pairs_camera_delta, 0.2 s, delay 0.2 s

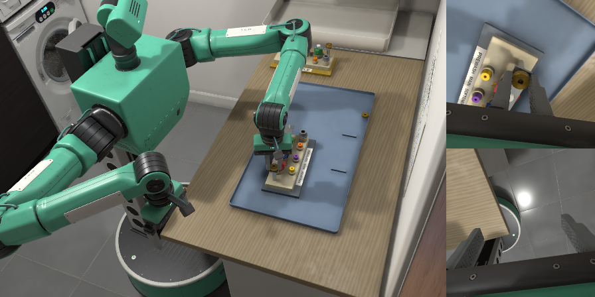R -130 194 1108, 12 68 72, -49 67 -55, 110. L 159 53 1385, 12 69 72, -99 4 13, 23. Base. Camera 1161, -12 -68 -72

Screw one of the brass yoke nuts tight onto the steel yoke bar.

R: position x=+0 y=+0 z=+0 rotation rx=-0.1 ry=+0.0 rz=+0.0 | L: position x=+0 y=-1 z=+0 rotation rx=+0.1 ry=+0.1 rz=+0.1 grip=+15 | base forward=+0 left=+0 turn_left=+0.0
